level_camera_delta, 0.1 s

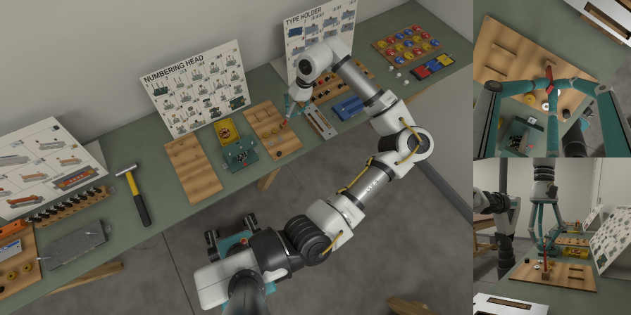R 224 746 479, 0 100 0, 48 0 -88, 2, tips 0 -10 199, 4 4 198, -4 4 198. Camera 869, 0 93 36, 100 0 0

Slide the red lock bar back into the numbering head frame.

R500485500500500500505t500515495i485489493m514490493
